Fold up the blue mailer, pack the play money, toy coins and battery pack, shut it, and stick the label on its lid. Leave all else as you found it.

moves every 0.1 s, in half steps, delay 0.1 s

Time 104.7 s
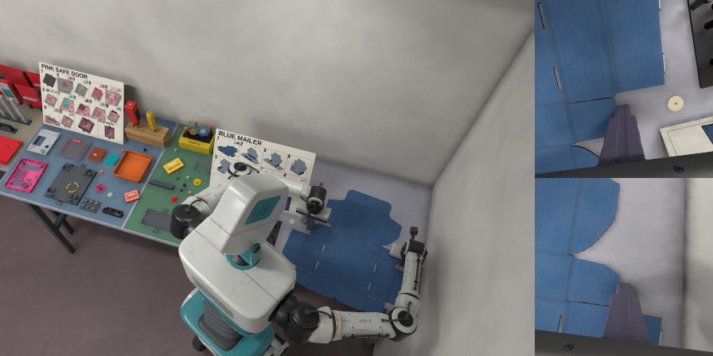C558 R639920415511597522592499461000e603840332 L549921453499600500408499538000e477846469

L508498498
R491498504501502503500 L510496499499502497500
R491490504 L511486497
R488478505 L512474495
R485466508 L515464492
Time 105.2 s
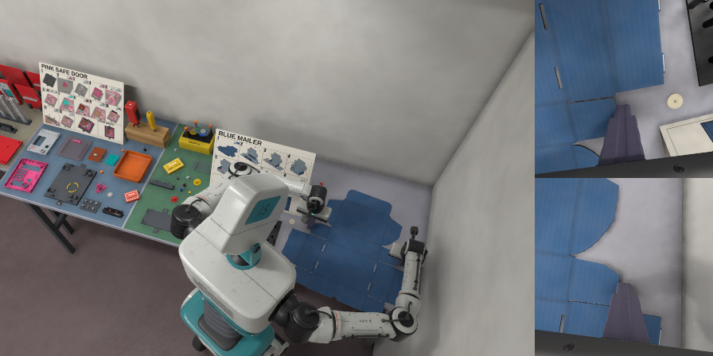C558 R639919415511597522592499460000e603839332 L550920453499600501408499539000e477846469

R479464509 L519460490
R474464513 L525460488
R475472512 L523468487
R499496502503498506500e503492499 L502492496498502495500
R524524493502498508500 L476522507497500494500
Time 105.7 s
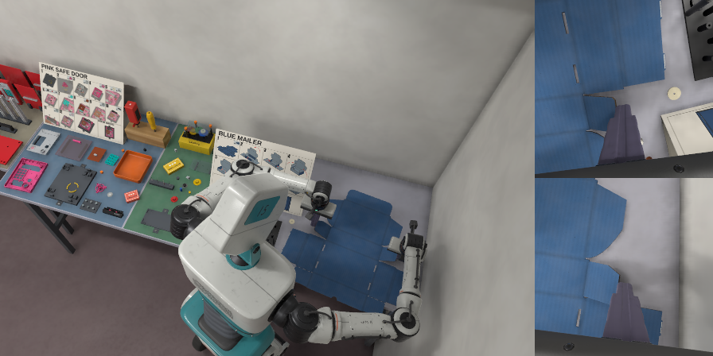C558 R635910416511597522592499460000e604836331 L553911452499600501408499539000e480841468

R525544491502500505500 L475544509497500494500
R509550496503500504500 L491550504498500495500
R495532502503500506500 L506532497497500494500
R485506508506500510500 L517506493494500490500
R480482507508500518500 L520482493492500482500
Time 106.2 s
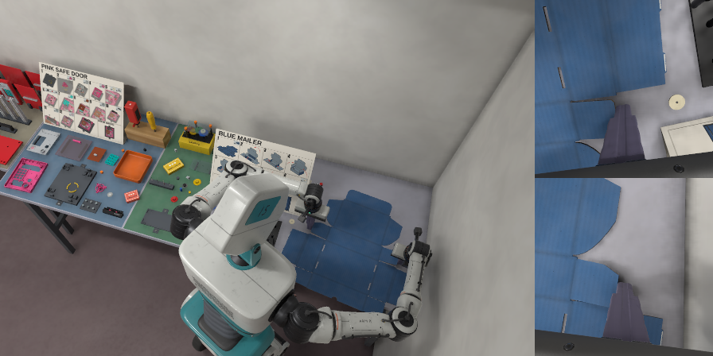C558 R638919415503597525592507461000e603839332 L550920453506600497408507539000e473847471

R472470510510500524500 L525466488491500475500
R462470516507500517500 L535464485493500480500
R453474520503498511500 L545468479
R442480523 L557472474497500494500
R446482523502500508500 L556478476497500494500
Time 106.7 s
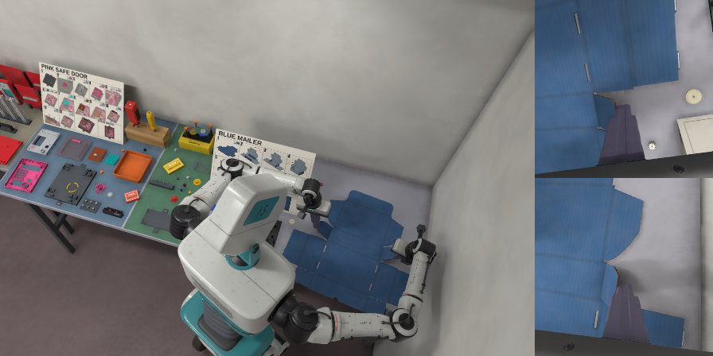C558 R630911418491595530590520461000e604838331 L558912449518598492410520539000e471846473

R446484523504500514500 L555484478496500486500
R445496522507500517500 L555498478493500483500
R446516523505500512500e496510503 L553518479495500488500
R452530522e495512504 L547530480
R461542517e495516509 L539542483
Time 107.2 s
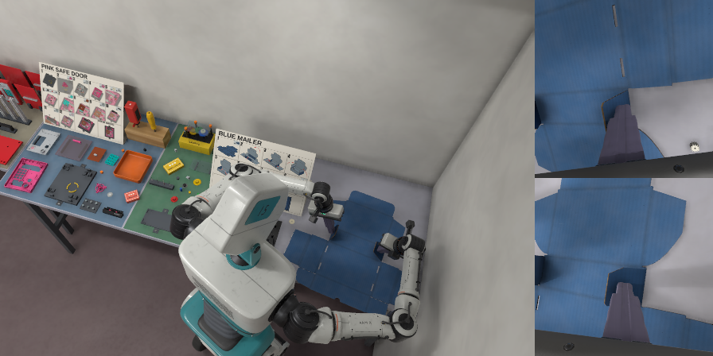C558 R616911425483593534587530462000e603840331 L572912443528595488412530538000e479847467

R472548510e495516509 L526548489
R486532504e495514504 L514534496
R495510502e497506501
hold
hold
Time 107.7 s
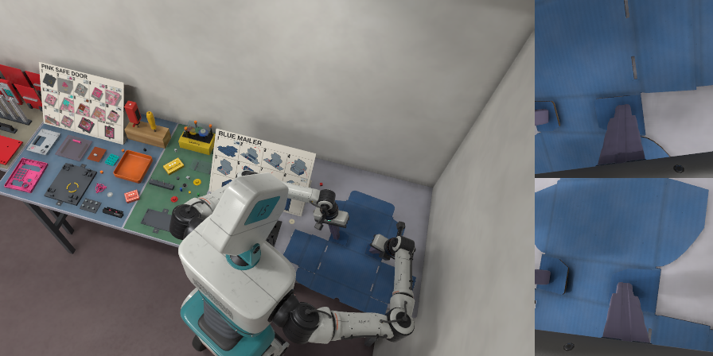C558 R611918427483592534587530462000e602843333 L577919441528595488412530538000e485850461

R515476494 L485472508
R534450484 L464446517e462488536
R556448476499500497500 L444448524501500503500
R568466476499500490500 L434466530505500507500
R571482495502500480500 L447480546518498512500
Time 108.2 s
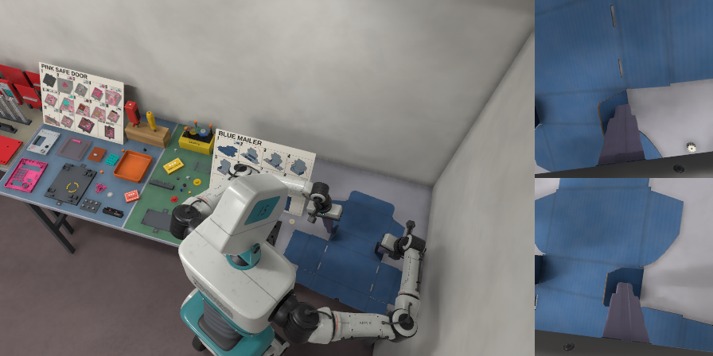C558 R622909422485593533588527462000e604839331 L566910446526596490412528538000e475847470

R567492519505502473500 L466490561532496513500
R562500541514504471500e500494512 L484496571542494507500
R559502555520504472500 L497500580547494501500
R557506563522504473500 L504506584549496497500
R555516566523504474500 L509514584550496496500
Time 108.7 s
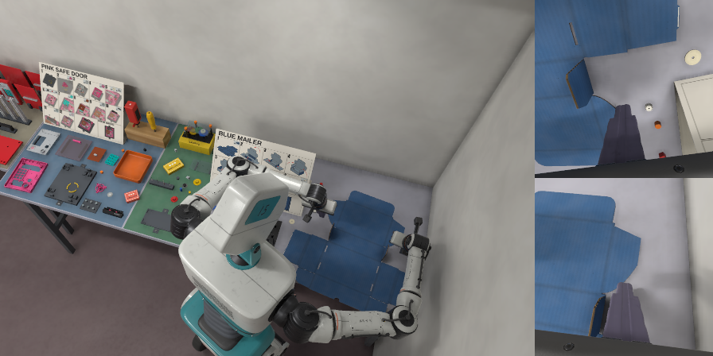C558 R638908431507590543592511462000e604838333 L562909464522595524409511540000e476841471

R552520567523502474500 L511516584551496494500
R549518561522502476500 L508516577547496494500
R529510539515502485500 L504510548527496496500
R510502515506502494500 L501504514510498499500
hold
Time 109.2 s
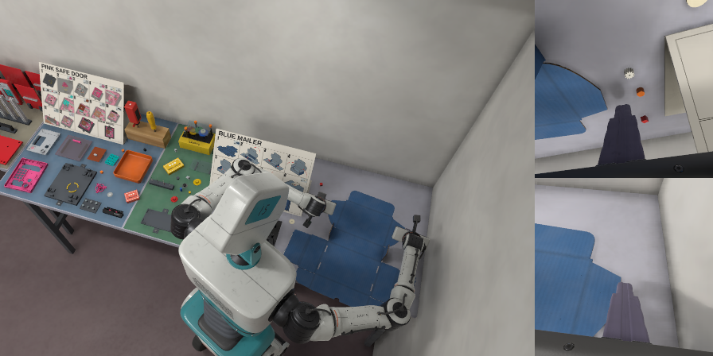C558 R649912445524579557592500461000e601844341 L564912482524579557408500539000e480841469

hold
R508520493500502500500 L514518496
R515536490 L527534492500502500500
R510536494 L523534492
R499524502 L509526496
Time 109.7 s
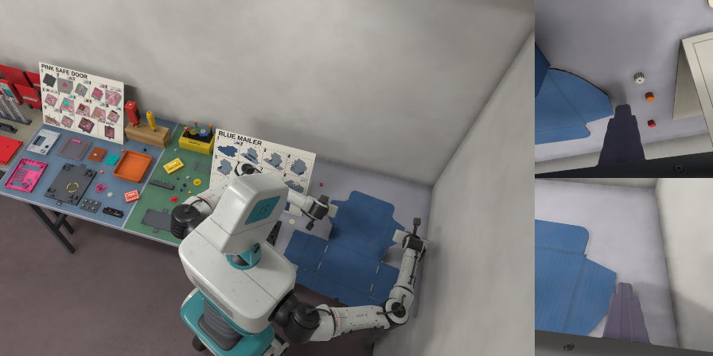C558 R651918444524579557592500460000e600847341 L568918480524579557408500540000e483844465

R491514504 L508514498
R488504505 L509504496
R488500505
R488498505 L497500501
R482498508 L495498502
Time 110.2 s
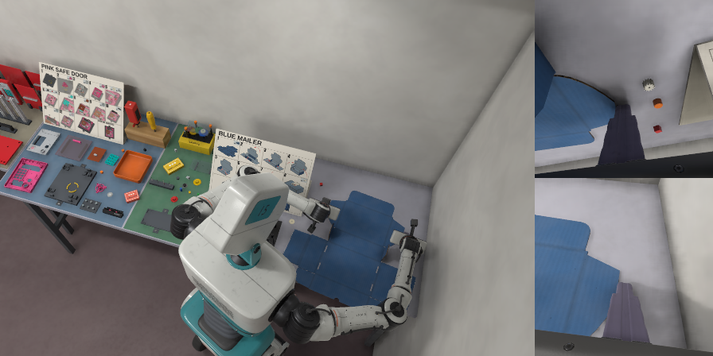C558 R649919445525579556592500460000e600848342 L569919480524578557408500540000e484845464

R479496509 L495496502
R485490508e505490498 L501488498498502499500
R487480507 L506480497
R486472508 L510472494
R481468510 L516466491
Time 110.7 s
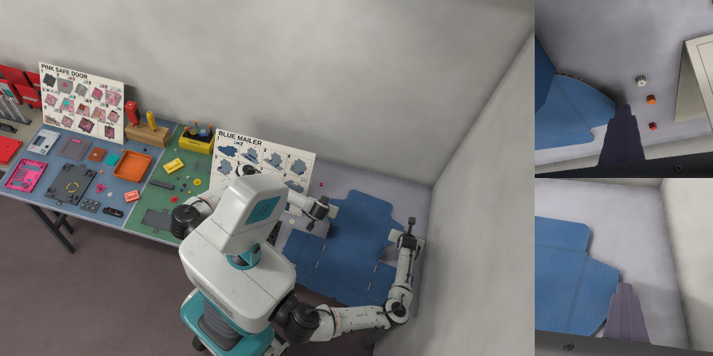C558 R647916446526579556591499459000e601845341 L568916481524579557408499540000e483843466

R475468512 L520466488
R475474512 L520472488
R497494505503498506500 L502490496497502494500
R519516494504498509500 L480514507496500491500e463516521
R520534493504500509500 L479536509498500492500
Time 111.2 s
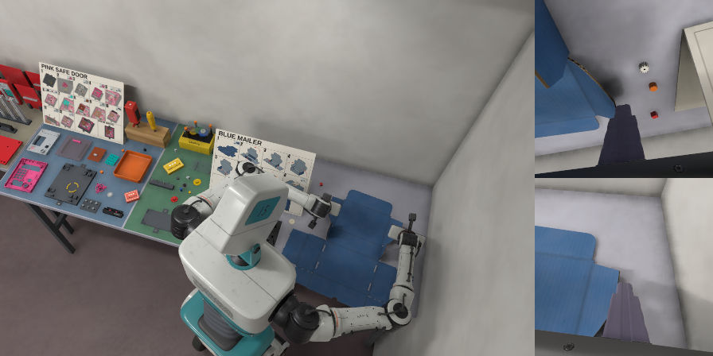C558 R646912446524579557591501460000e601844340 L569912480526579556408501540000e484841466

R508540498503500506500 L491542504497500494500
R496528500504500509500 L506528497496500491500
R485506506508500515500 L515506494493500483500
R483488507511500526500 L515486492489500471500
R476476510513500534500 L521474491485502465500
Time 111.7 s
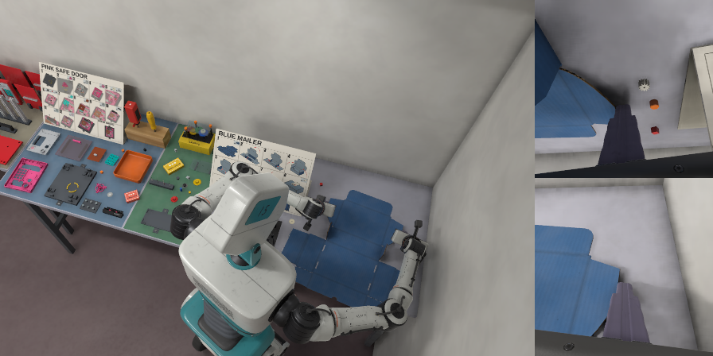C558 R647918446515578561591514460000e600848341 L568918480535578552409514539000e477846468

R470474513511500526500 L527470488488502475500
R461474517506498515500 L535470482493502487500
R445476525 L553470474
R432482529e508486490 L566478467
R432496529 L568494471
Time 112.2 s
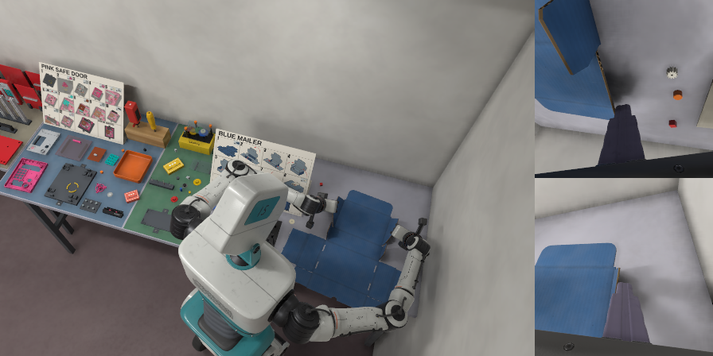C558 R638910450503575566587531462000e600848341 L577910477547575546413531538000e474846471

R435514528 L564514471
R444538524 L552538476
R459550516 L540552481
R477538508 L522536489
R492516502
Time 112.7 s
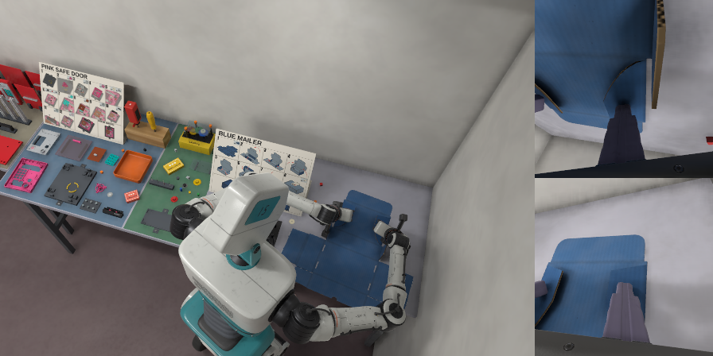C558 R624917456503575566587531462000e599850342 L591917471546575547413530538000e488848459

hold
hold
R521472491 L480472507
R545444479 L455444519
R569450465498500499500 L430452528
R570478456496500500500 L418478521498500504500
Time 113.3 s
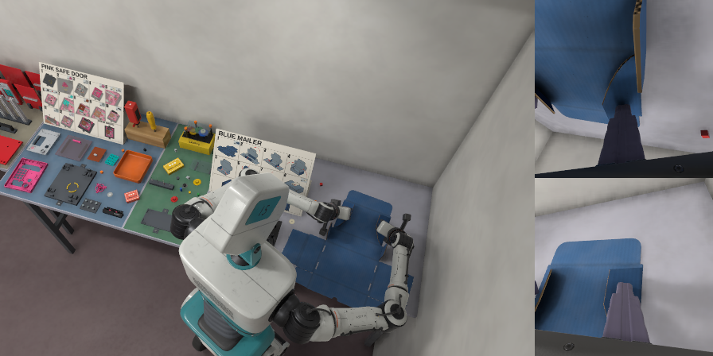C558 R628912454502575566587531462000e600848340 L587912472547575546413531538000e485846463

R552490435488498500500e511474472 L417490493492500510500
R524490415482498499500 L422490460487502516500
R502492405478498499500 L431490435483502518500e476494514
R486498404476496498500 L438496425483502518500
R479504404476496498500 L443502421485502519500
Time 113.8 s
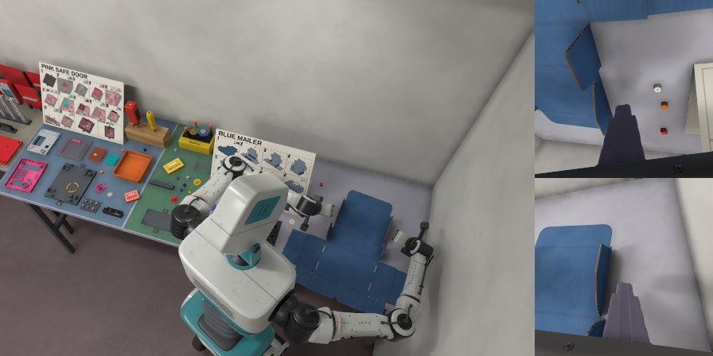C558 R638907432502584555588525459000e603840327 L564908464540584537411526537000e471843473

R476506402475496500500 L445504417485504519500
R475504404477496501500 L447504414485504519500
R474506406477496501500 L446506416483502518500
R475508404475496500500 L447506417483502518500
R477508405475496500500 L447508417484504521500
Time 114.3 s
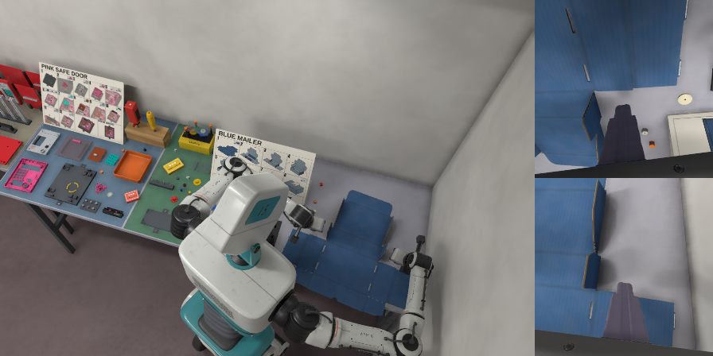C558 R631908408501593537589516458000e603836314 L551909444527593525409517537000e473844472

R477508405475496500500 L447508417484504521500
R477510405475498500500 L447508417483502518500
R474510406477498501500 L447508418484504516500e512524482
R475510404477496501500 L449508418483504518500e513528480
R477508405475496500500 L449508418483502518500
